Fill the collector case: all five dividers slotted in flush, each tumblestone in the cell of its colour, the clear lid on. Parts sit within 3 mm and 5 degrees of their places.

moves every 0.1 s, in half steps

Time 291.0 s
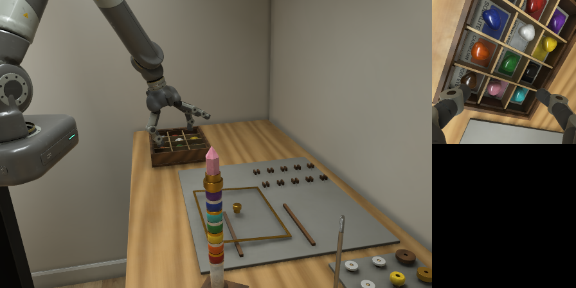C520 R457596552523596515580473553100t500437676i530623659m500560678r470625656e399453495

R506478519499554502500
R506492516498560499500t500500501
R507500515498560499500
R508502517499558502500
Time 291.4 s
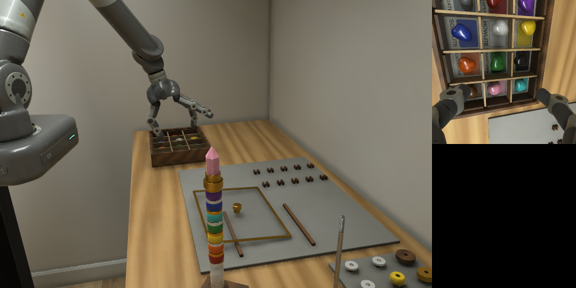C520 R458592555526596503596474509100t500437676i530623659m500560678r470625656e391456503

R508504517499558502500e474534548
R509504516500558500500e477538547
R508502517500558500500
R509502516500558500500
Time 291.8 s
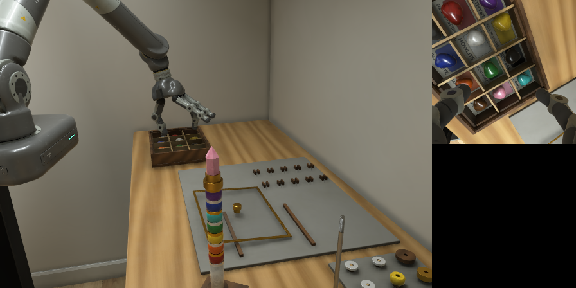C520 R460593559523597491590475465100t500437676i530623659m500560678r470625656e387464513

R509504516502558501500
R509504516502558501500
R510502514502558501500
R509502516502556501500
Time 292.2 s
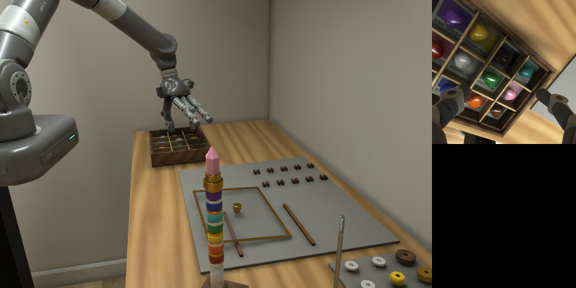C520 R462594562516597483565476428100t500437676i530623659m500560678r470625656e387473521

R509502516502558501500
R510504514502558501500
R510504514502558501500
R510502514502558501500
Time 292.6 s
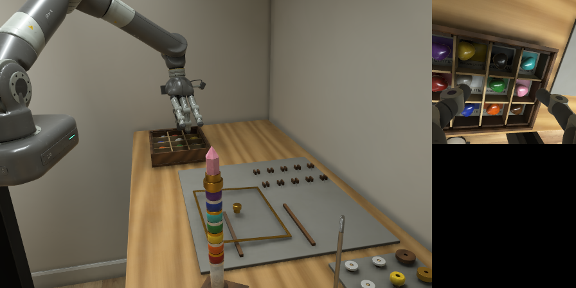C520 R463594565508597479532477408100t500437676i530623659m500560678r470625656e390481526

R508502513502558501500
R511504512502556501500
R510508514502556501500
R509512511501554498500
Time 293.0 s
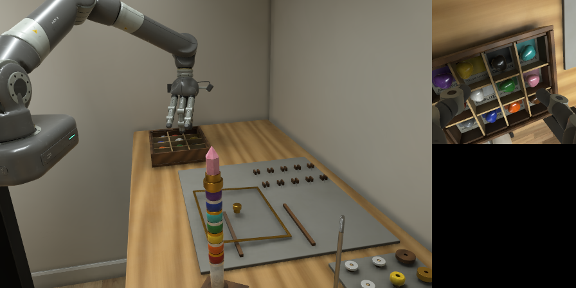C520 R465595568497598478488478403100t500437676i530623659m500560678r470625656e395489530

R506522509501542498500
R503530507502526501500
R503532502502512501500
R501528498
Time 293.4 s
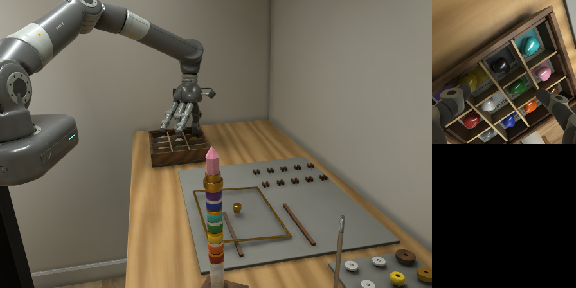C520 R466601570491598480461479411100t500437676i530623659m500560678r470625656e398495532

R496514495
R494502491
R495502487
R495502487t500501500
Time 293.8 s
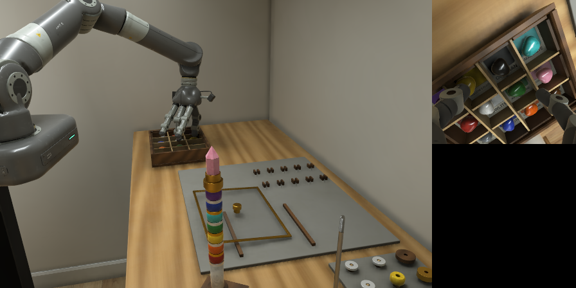C520 R466603569492598482461480410101t500436676i530623659m500560678r470625656e397494532

R493502485t500502500
R495502487
R497502491
Rt500503500
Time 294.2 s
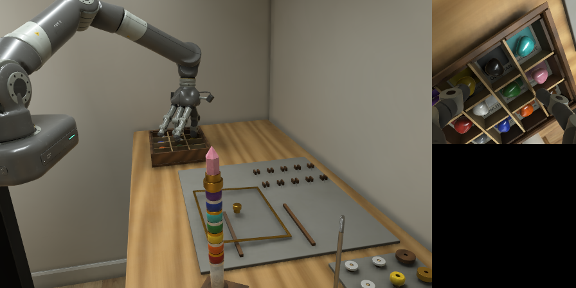C520 R465603567492598482461480410101t500436676i530623659m500560678r470625656e396492531

hold
hold
Rt500503500
R498488499
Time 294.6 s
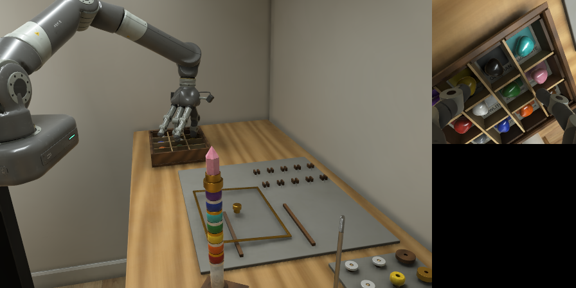C520 R465603567492598481461480410100t500437676i530623659m500560678r470625656e396492531

R499466502
R481458504500504500500t500501500
R443472505500510500500t500499500
R429496504497512501500e444486503
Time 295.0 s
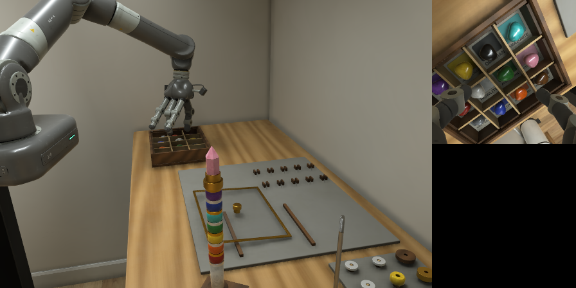C520 R459596567491598482457480412098t500438676i530623659m500560678r470625656e391487530

R444520503497510501500
R470534501500506500500
R488534499
R495522497
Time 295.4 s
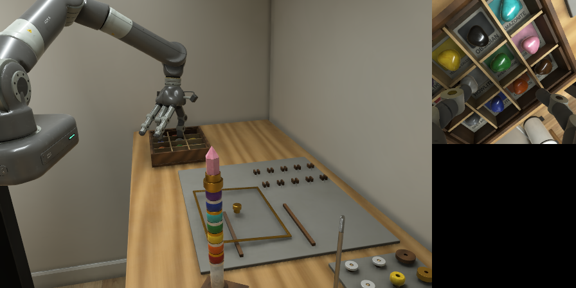C520 R451603568490598482453479414099t500438676i530623659m500560678r470625656e385489532

R496510495
R495502489
R494502488
R495502489
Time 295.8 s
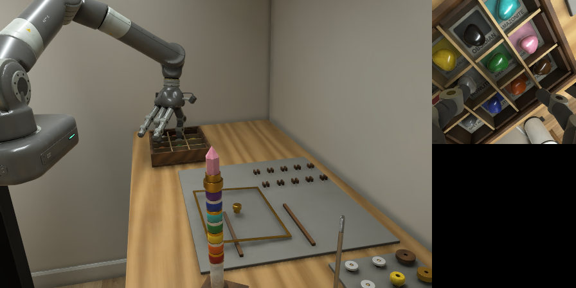C520 R450603566491598483453480414101t500436676i530623659m500560678r470625656e384488531

R495502489
R495502489
hold
hold
R499502497t500503501
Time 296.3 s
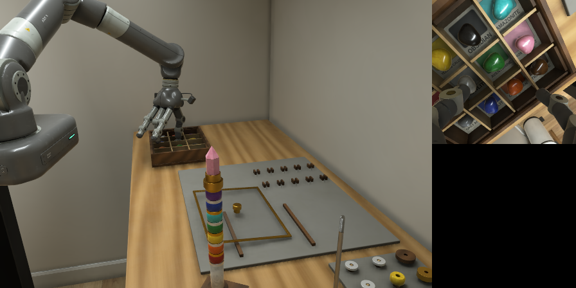C520 R449603565491598483453480414101t500436676i530623659m500560678r470625656e383487531

hold
hold
R498502496
R497502493t500504500
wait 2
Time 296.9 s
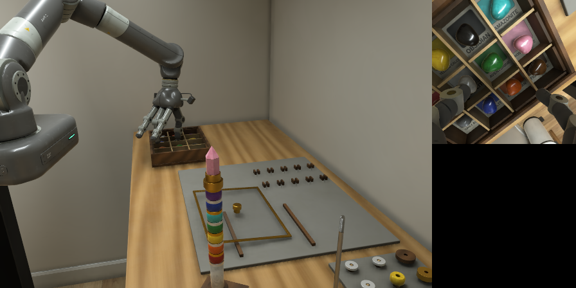C520 R449603564491598483453480414100t500437676i530623659m500560678r470625656e382486531

R499502497t500503500
hold
hold
hold
R500480500
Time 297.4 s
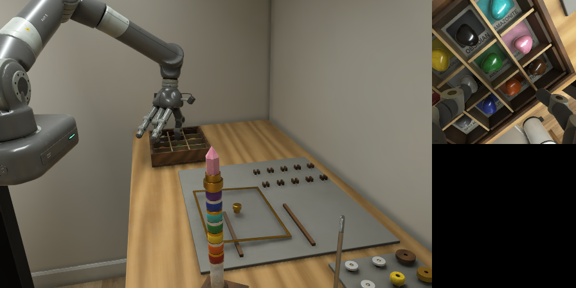C520 R449603564490598482453480414098t500438676i530623659m500560678r470625656e382486531

R503460499496498502500
R511458484495490504500t500499500
R522470464492478504500t500498500
R529486454489472505500
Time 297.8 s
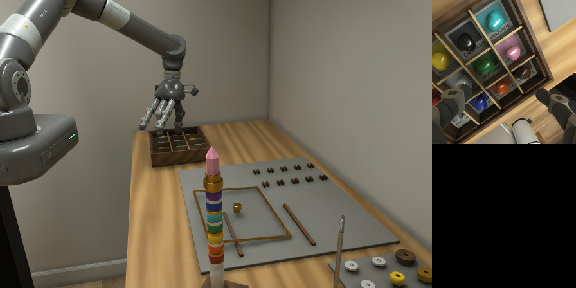C520 R452595559491597477464475410099t500438676i530623659m500560678r470625656e384482528

R527504453488472504500
R519520465491478503500
R512530479494486501500
R505532489
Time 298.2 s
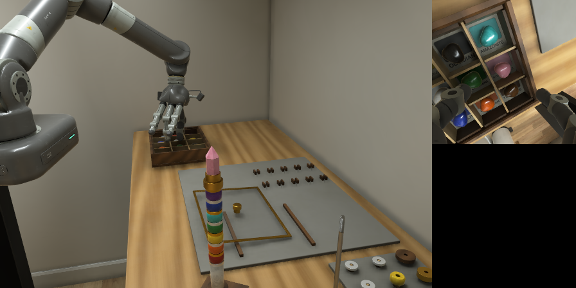C520 R456599552492595470477469408099t500438676i530623659m500560678r470625656e387484529

R501528496
R499516494
R497504493
R497500493
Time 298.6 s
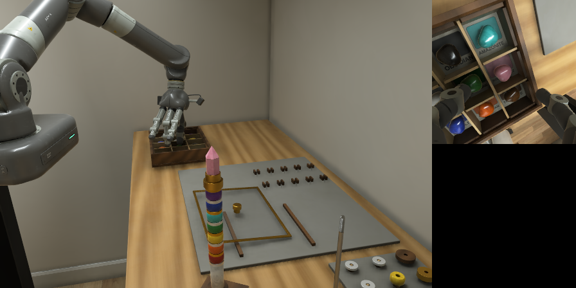C520 R456602551493595470478469407100t500437676i530623659m500560678r470625656e388485529

hold
hold
R500478500
R504454501499496502500
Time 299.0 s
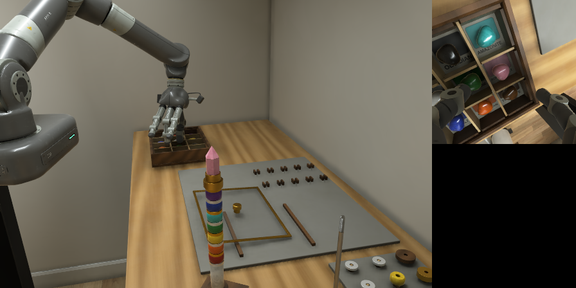C520 R456599551493595470478469407100t500437676i530623659m500560678r470625656e387484529

R518448505500478500500
R535456509500460500500
R545478512502448501500
R552498509503442499500
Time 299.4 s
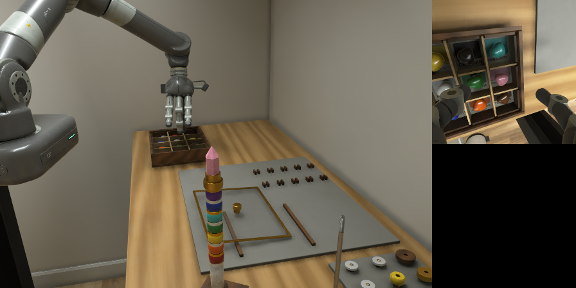C520 R463592553501595470504470405100t500437676i530623659m500560678r470625656e389480526

R554506510503440499500
R553506512503440499500
R553508512503440499500
R550512508503444499500
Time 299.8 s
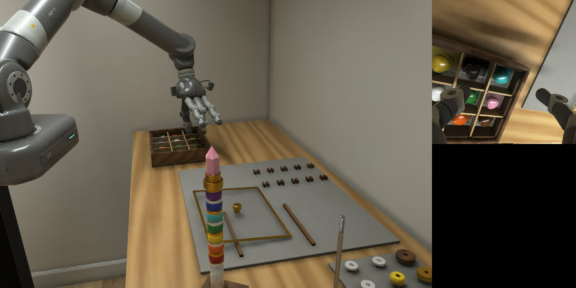C520 R476594556515596476552472419100t500437676i530623659m500560678r470625656e395479524

R534528507503460499500
R519542504503478499500
R508542503501490498500
R503530499
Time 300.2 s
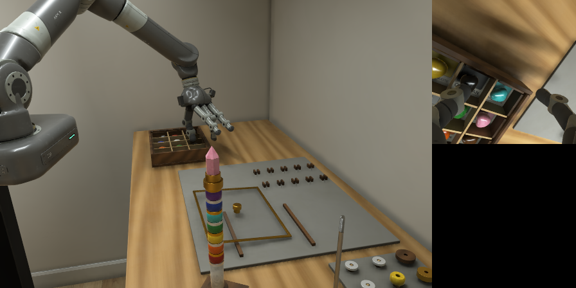C520 R480602557518596479564472428100t500437676i530623659m500560678r470625656e399481524

R502516494
R507504490
hold
R503502495
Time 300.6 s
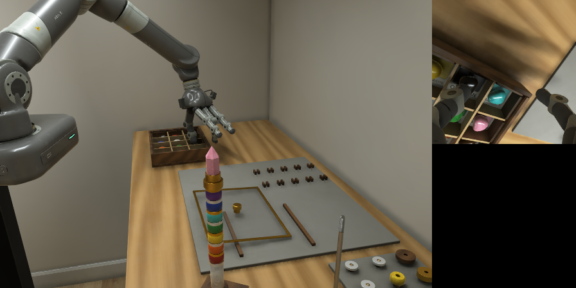C520 R481603555518596480564472428100t500437676i530623659m500560678r470625656e400482524

hold
hold
hold
R500478500t500501500
R497460501500496500500
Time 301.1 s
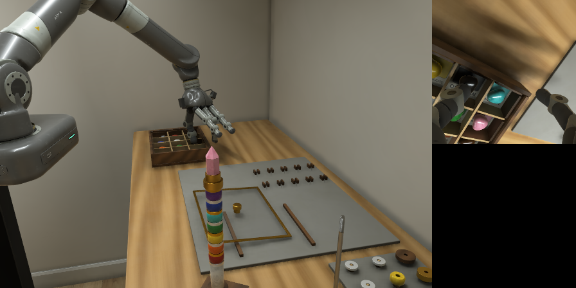C520 R482601555519596479564472428100t500437676i530623659m500560678r470625656e400480524

R489460498500476500500
R486472493499454502500
R483488493501444503500
R484500491502442501500
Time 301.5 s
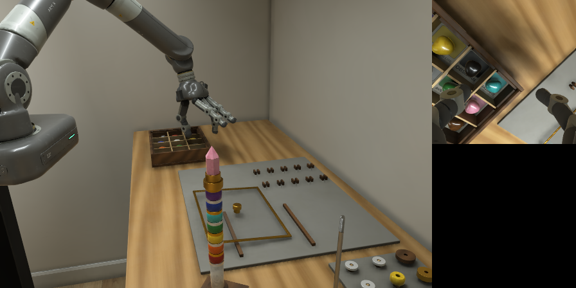C520 R479595554523596486583473450100t500437676i530623659m500560678r470625656e398471517

R482504490502442501500
R482504490502444501500
R484504491499444502500
R484504491499442502500
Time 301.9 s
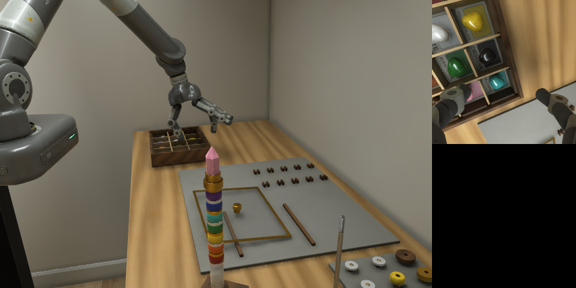C520 R475596553526597497596474492100t500437676i530623659m500560678r470625656e400463509

R484504491501444503500
R485506490501446503500
R488516492501458503500
R491524496502474501500
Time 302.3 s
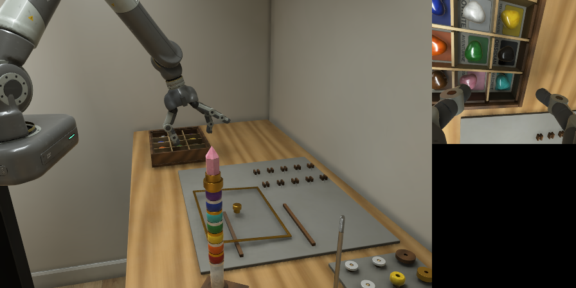C520 R472597551524597507593475528100t500437676i530623659m500560678r470625656e406459501

R496528499502488501500
R498526499
R504514501
R506504502
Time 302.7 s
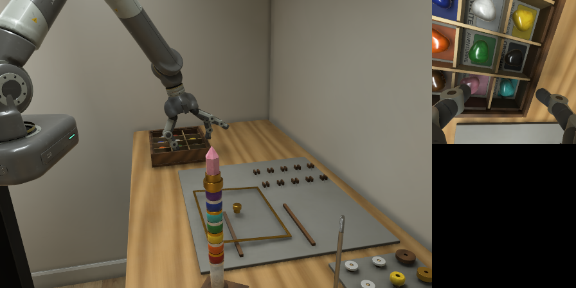C520 R471603551523597509590476535100t500437676i530623659m500560678r470625656e409461502

R508500503
R508500503
R506500502
R504500501
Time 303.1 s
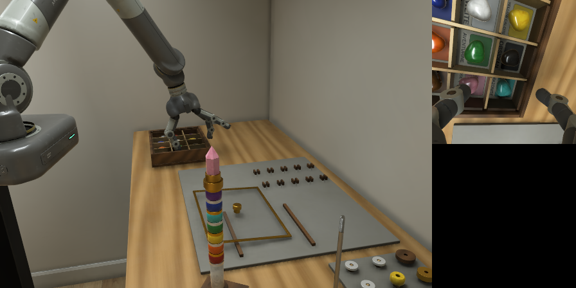C520 R473603552522597509591476535100t500437676i530623659m500560678r470625656e410461502

hold
hold
hold
R500480500
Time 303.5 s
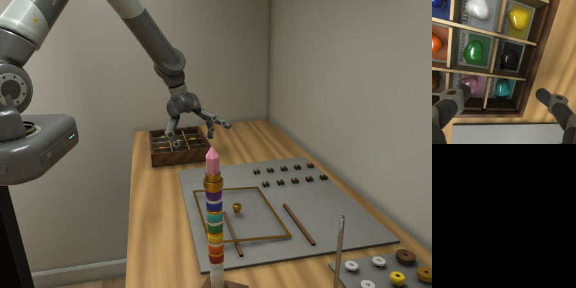C520 R473603552522597509591476535100t500437676i530623659m500560678r470625656e410461502

R499454502500498500500
R495432507501482503500
R495422514502466508500
R497428522502454511500e521478449
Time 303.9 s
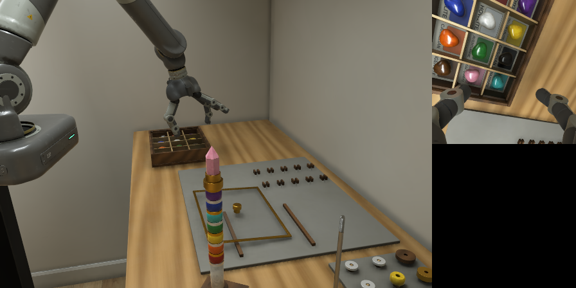C520 R472590554519597512586478547100t500437676i530623659m500560678r470625656e409455493

R497442529501444513500
R495448533500440514500
R497450529499440516500
R495452528497440515500
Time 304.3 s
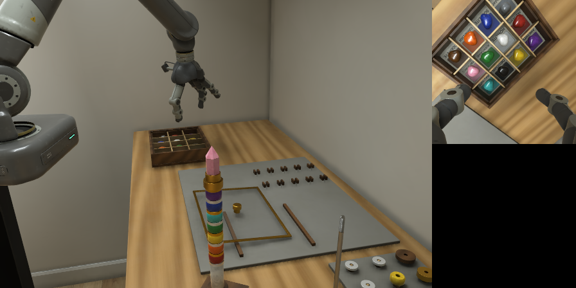C520 R471577560502599516559485580100t500437676i530623659m500560678r470625656e416454486

R495452533495440514500
R495452533494440513500
R496452531494440513500
R494454530492442512500
